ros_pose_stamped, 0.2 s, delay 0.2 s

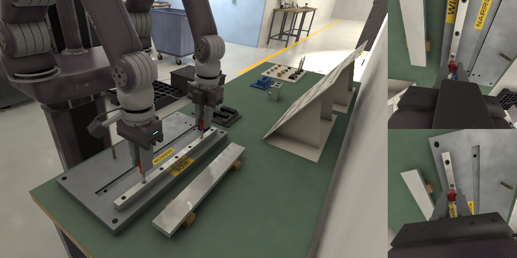R 465 -167 85, 0 0 -100, -100 -1 0, 20. L 463 87 85, -1 0 -100, -100 -1 1, 20. Base. Camera 799 -440 453, -48 69 -54, 80 60 5
right_pose: {position: {x: 0.4648, y: -0.1670, z: 0.0853}, orientation: {x: 0.710, y: -0.704, z: 0.001, w: 0.000}}
right_gripper: {position: 0.0204}
left_pose: {position: {x: 0.4634, y: 0.0873, z: 0.0849}, orientation: {x: 0.710, y: -0.704, z: -0.002, w: 0.003}}
left_gripper: {position: 0.0204}
base: {forward: 0.0000, left: 0.0000, turn_left: 0.000}

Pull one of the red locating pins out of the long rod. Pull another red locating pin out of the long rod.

right_pose: {position: {x: 0.4648, y: -0.1672, z: 0.0648}, orientation: {x: 0.710, y: -0.704, z: 0.000, w: 0.001}}
right_gripper: {position: 0.0000}
left_pose: {position: {x: 0.4632, y: 0.0870, z: 0.0648}, orientation: {x: 0.710, y: -0.704, z: -0.002, w: 0.002}}
left_gripper: {position: 0.0000}
base: {forward: 0.0001, left: 0.0001, turn_left: 0.000}
